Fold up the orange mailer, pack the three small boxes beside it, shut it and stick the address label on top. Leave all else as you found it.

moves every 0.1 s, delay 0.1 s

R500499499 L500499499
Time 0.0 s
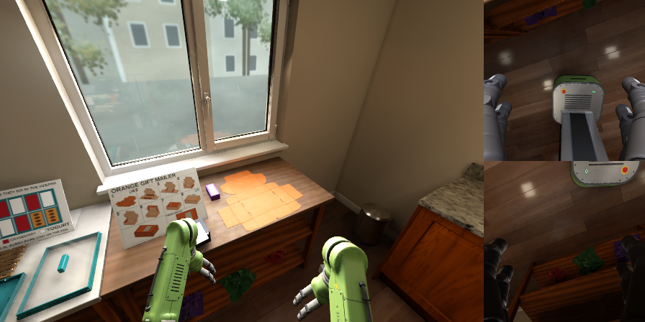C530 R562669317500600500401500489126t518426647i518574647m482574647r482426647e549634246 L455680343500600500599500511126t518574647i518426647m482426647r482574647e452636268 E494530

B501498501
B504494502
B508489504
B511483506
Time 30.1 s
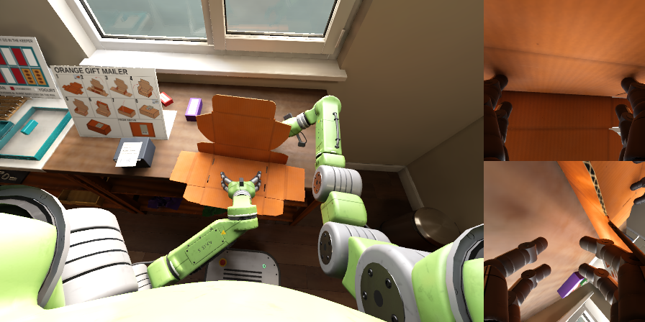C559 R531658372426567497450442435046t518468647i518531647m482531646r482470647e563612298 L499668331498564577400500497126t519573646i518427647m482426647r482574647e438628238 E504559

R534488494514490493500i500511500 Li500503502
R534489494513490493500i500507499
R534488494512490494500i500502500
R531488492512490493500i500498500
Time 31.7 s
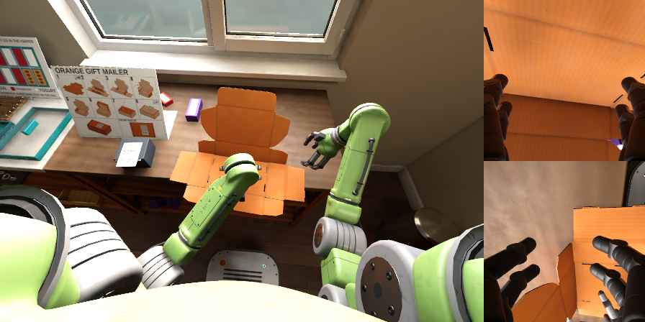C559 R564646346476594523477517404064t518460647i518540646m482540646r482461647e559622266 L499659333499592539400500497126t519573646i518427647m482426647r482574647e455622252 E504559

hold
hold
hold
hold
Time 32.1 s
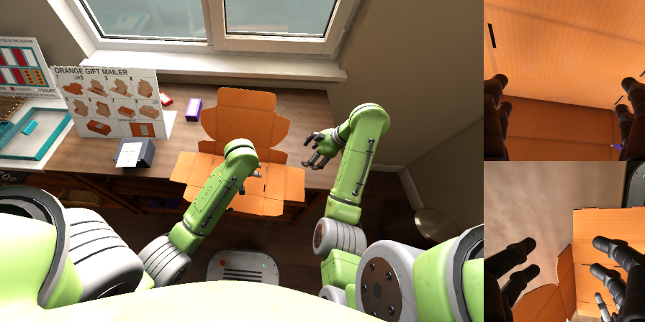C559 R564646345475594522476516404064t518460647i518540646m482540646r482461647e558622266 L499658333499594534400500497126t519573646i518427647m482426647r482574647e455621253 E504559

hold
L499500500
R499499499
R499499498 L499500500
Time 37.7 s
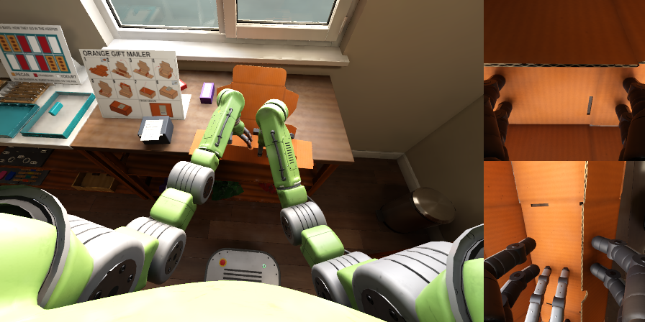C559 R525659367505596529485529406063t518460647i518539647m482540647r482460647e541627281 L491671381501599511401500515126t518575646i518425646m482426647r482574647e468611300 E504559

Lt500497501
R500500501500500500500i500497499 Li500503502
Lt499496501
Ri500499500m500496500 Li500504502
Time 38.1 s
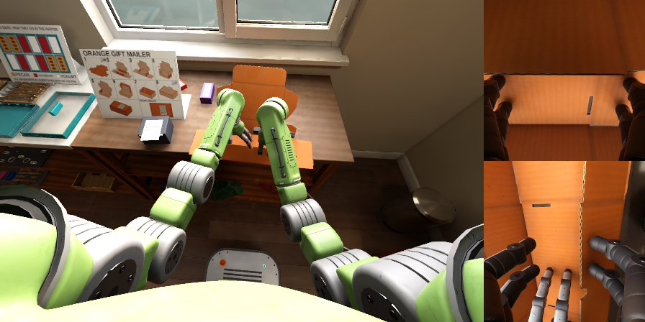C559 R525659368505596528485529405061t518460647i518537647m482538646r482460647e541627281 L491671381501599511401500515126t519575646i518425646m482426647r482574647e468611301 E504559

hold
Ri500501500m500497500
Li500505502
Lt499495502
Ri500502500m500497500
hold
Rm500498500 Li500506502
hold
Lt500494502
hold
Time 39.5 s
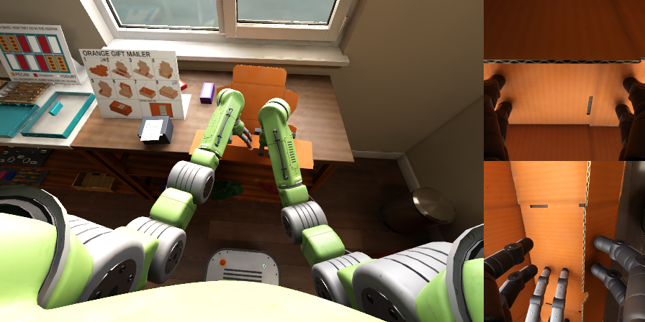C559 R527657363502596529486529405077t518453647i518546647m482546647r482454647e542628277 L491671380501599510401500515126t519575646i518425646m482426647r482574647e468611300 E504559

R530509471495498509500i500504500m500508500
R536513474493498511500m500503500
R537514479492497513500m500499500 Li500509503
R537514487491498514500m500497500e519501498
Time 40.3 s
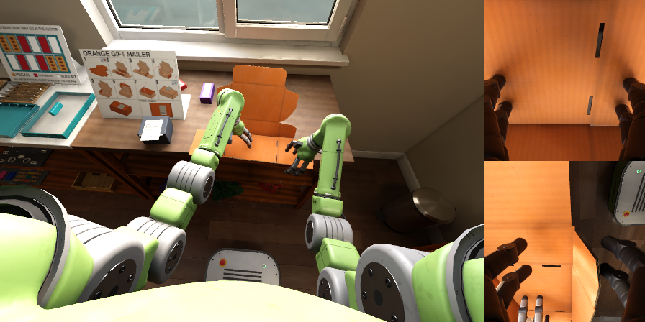C559 R555668351465593507486502401084t518450647i518550647m482550647r482450647e559629274 L491671381501599511401500515126t518575646i518425646m482426647r482574647e468611301 E504559

R508503526 Li500510504
R496500531 Lt499491503
R488499530
R479499525
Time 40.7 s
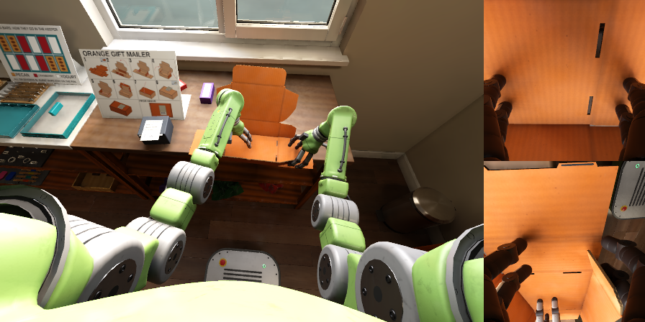C559 R555669363463593504486499401084t518450647i518550647m482552646r482450647e561624286 L491671380502599511401500515126t518575646i518425646m482426647r482574647e468611300 E504559

R472499519 Li500511504
R469499513
R470499508m500498501 Lt500490503
R480499504m500497501
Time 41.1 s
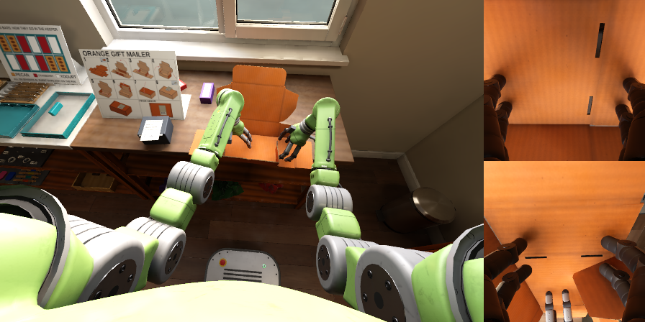C559 R543668369463593505486500401084t518450647i518550647m482551647r482450647e557623290 L491671380502599510401500515126t518575646i518425646m482426647r482574647e468611300 E504559

hold
Rm500499500 Li500512504
Lt499490503
hold
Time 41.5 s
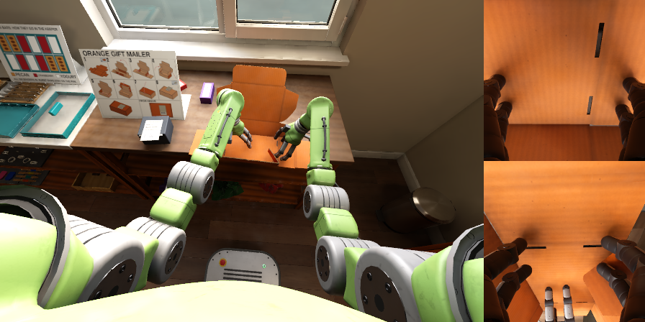C559 R541668369463593505486500401084t518450647i518550647m482548647r482450647e556623290 L491671380502599510401500515126t519575646i518425646m482426647r482574647e468611300 E504559

R499500500m500501500 Li500513504
R501500500 Lt499489503
R514500499m500502499
R530501498
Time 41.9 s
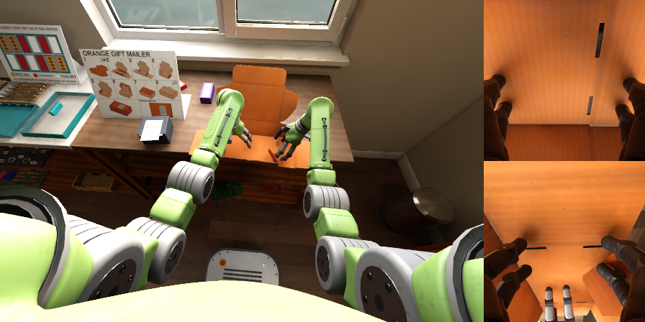C559 R544668369463593505486500401084t518450647i518550647m482548647r482450647e557623290 L491671380502599510401500515126t518575646i518425646m482426647r482574647e468611300 E504559

R542501499m500503499 Lt499489504i500514505
R547501502500500498500m500501500
R546501511499500492500
R539500522498500488500 Li500514505
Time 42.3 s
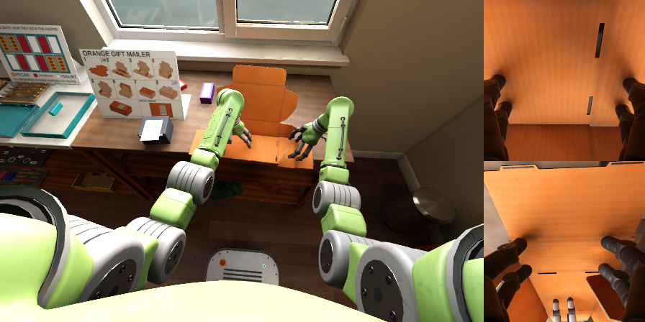C559 R563669370467594505486500401084t518450647i518550647m482550646r482450647e564620294 L491671380502599511401500515126t518575646i518425646m482426647r482574647e467611300 E504559

R523499531498500489500 Lt500488504i500514505
R504499533499501493500
R485499523501501497500 Li500515505
R473499508502500501500
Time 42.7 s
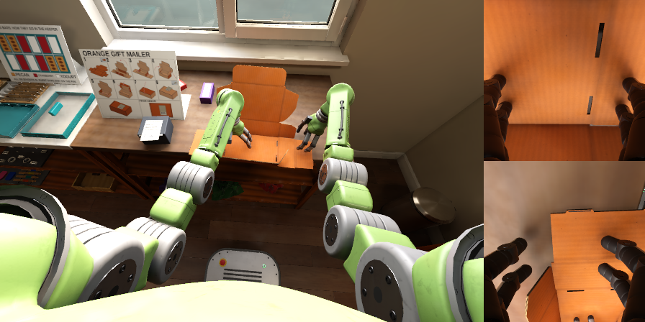C559 R567669382476597503486499401084t518450647i518550647m482550646r482450647e565611305 L491671380501599510401500516126t519574646i518425646m482426647r482574647e468611300 E504559

R476500489502500505500
R486500475501500508500 Lt499488504
R491501468501500508500
R489501469501500507500 Li500516505
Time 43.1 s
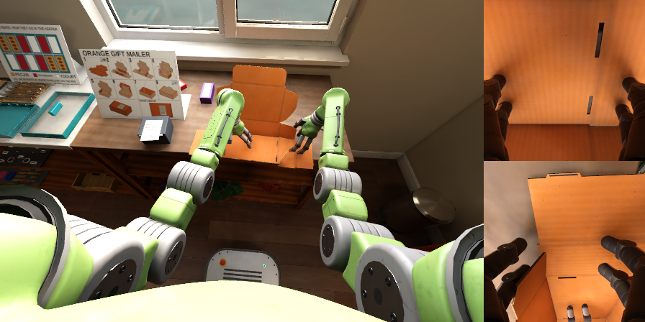C559 R559668374468594505486501401084t518450647i518550647m482550646r482449647e563618296 L491671380501599510401500515126t519574646i518425646m482426647r482574647e468611300 E504559

R481501478500500505500
R472501488499500503500
R468500496r500503500 Li500516504
R467499501r500503500
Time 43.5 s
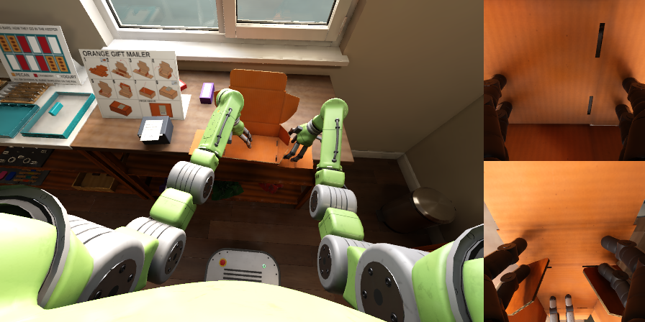C559 R549668367463593506485500401084t518450647i518550647m482550646r482449647e559623289 L491671380502599511401500515126t518575646i518425646m482426647r482574647e467611300 E504559

R470498504r500502500
R474500504
R480501503 Li500516505
R486503502
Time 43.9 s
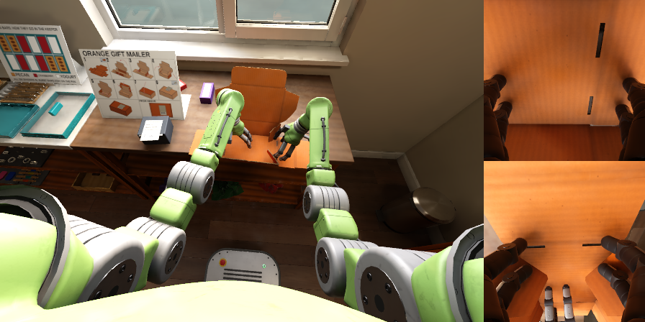C559 R539668369463593505485500401084t518450647i518550647m482550646r482452647e555622290 L491671380502599510401500515126t518575646i518426646m482426647r482574647e468611300 E504559

R493506501
R497508501r500499500
R499509500m500501501 Li500517506
R499512499r500498500
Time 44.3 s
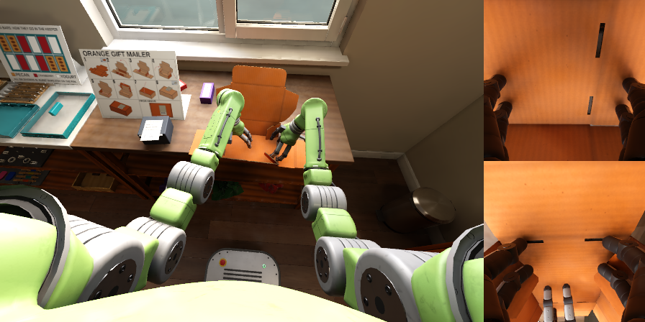C559 R537670370463593505485500401086t518450647i518552646m482550647r482452647e554623291 L491671381502599511401500515126t518575646i518426646m482426647r482574647e468611301 E504559

Ri500498501r500497500
R499512498i500497502
Ri500496502r500497500
hold
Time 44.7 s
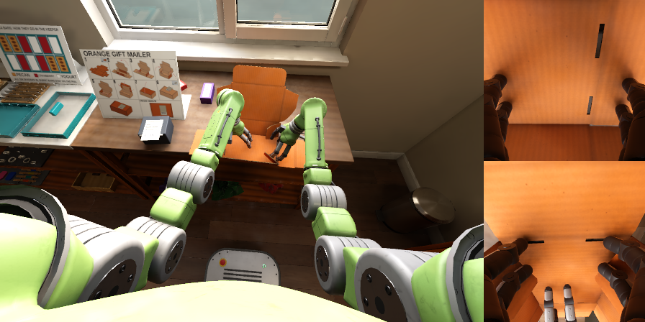C559 R537670370464593505485500401086t518451646i518552646m482550647r482451647e555622292 L491671381502599511401500515126t518574647i518426647m482426647r482574647e468611301 E504559

Ri500495502m500500499r500497500 Lt501488504
L499509498
Ri500494502 L499496499
L498481500t500492502i500511502m500503500r500497500
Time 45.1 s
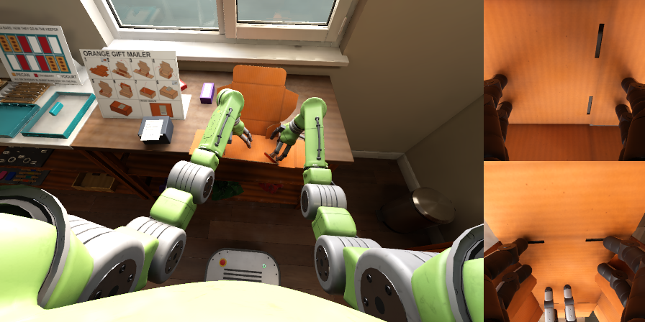C559 R537670370464593505485500401086t518451646i518553646m482549646r482450647e554622292 L491670380502599510401500516118t518567649i518433649m482426647r482574647e468611301 E504559

Rt501498501m500501500 L495471501502504500500t500497498i500504498m500508500r500492500
Ri500492503 L492469500503510500500t500497497i500501496m500511500r500489500
Rt501496500i500491502m500501500 L490477497504515500500t500495497i500503497m500510499r500489499
Ri500491502 L488483496504517501500t500493498i500507498m500510499r500489499
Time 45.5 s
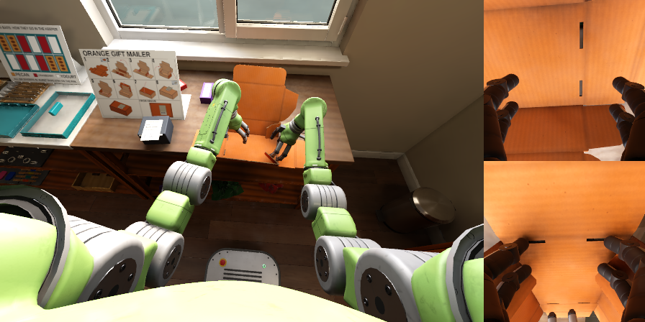C559 R537669370464593505485500401086t518451647i518553646m482549646r482449647e554622291 L488659380503599514404499529105t518561647i518441647m482438647r482562647e466609298 E504559

Ri500490502m500502500 L487486495504517501500t500493499i500509499m500511499r500489499
Rt501497500 L488486496504518501500t500493500i500504500m500505500r500495500
Ri500490502 L488487496504518501500t500493500i500504500m500506500r500494500e492507491
Rt500496500i500489502e500507495 L487488495504518501500t500497502i500513501m500512501r500487501e492508492
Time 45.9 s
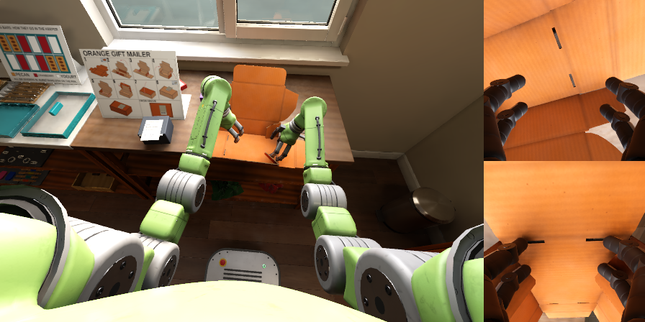C559 R537669370464593505485499401086t519451646i518552646m482550646r482449647e555622292 L483652378507598520415495553089t518552646i518447647m482446646r482553646e462611293 E504559

R499513497501500501500 L487490494504518501500t500483500i500536495m500535496r500464496
L487491494503518501500t500501500i500499500m500501500r500501500
Ri500488501m500502500r500500499 L487495492502518502500t500502499i500489500m500491500
L487497491502518503500r500519501
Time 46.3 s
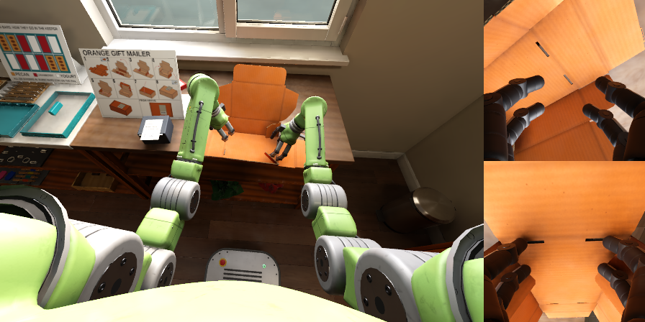C559 R537669370464593504485499401086t518450646i518552646m482550646r482449647e555622292 L477648375511597523433490573074t518548647i518458647m482458647r482542647e459613290 E504559

Ri500488502 L487500489502518503500
Ri500487502 L487501488502517503500
Rt501497501r500500501 L487502488502517504500
L487501489502518504500
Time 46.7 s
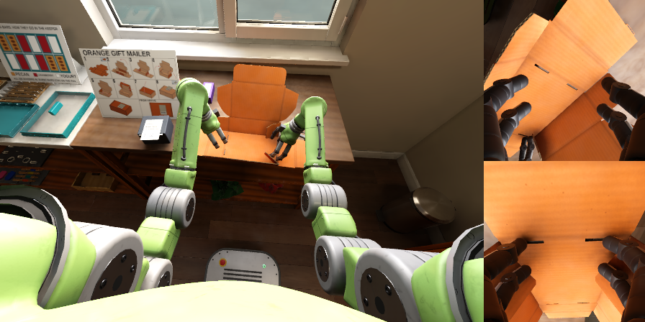C559 R537669370464593504485499401086t518450646i518552646m482550647r482450646e555622292 L472647370512596524455484588083t518550647i518450647m482451647r482550647e456616284 E504559

Ri500487502 L486502489501518504500
Ri500486501 L486502488501518504500
L487502489502518504500
L487502489502518503500
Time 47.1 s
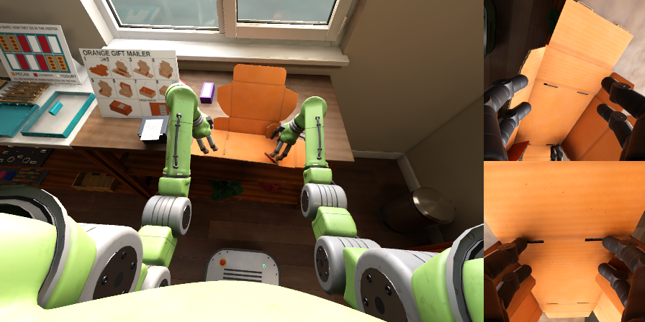C559 R537669370464593505485499401086t519450647i518551646m482550647r482450647e555622292 L466648364513596524482479596083t518550647i518450647m482451647r482550647e454619280 E504559

L487502488501518503500
Ri500486502 L488503489501517503500
Ri500485502 L490514493498514500500
L494526496494512495500
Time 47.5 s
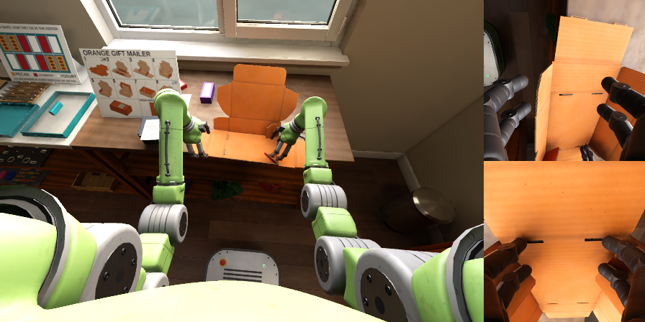C559 R537669370464593505485499401086t519449647i518551646m482550647r482450647e555622292 L461650359516596521507478597083t518550647i518450647m482451647r482550647e452621277 E504559

R499513499 L497536500490509491500
Rt500498499 L499539505488505489500
Ri500485501 L502533513487502489500
L504523521487501490500
